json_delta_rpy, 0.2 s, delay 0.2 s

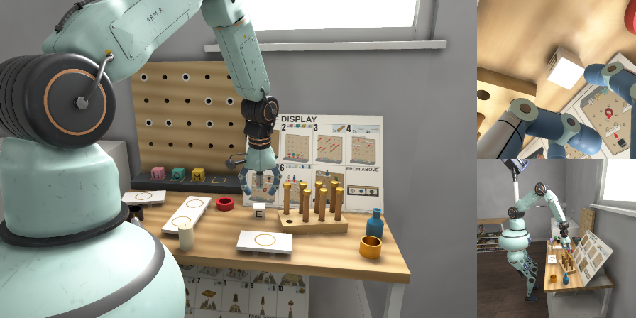R 459 -229 81, 8 0 -100, 99 9 8, 53, tips 0 29 102, 32 19 147, -32 19 147. Base. Camera -424 -311 502, 93 15 -33, 15 -99 -2

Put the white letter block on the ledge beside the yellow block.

{"arm": {"position": {"x": 0.8, "y": 0.2, "z": -16.0}, "rotation": {"roll": -0.3, "pitch": -0.4, "yaw": -0.2}}}
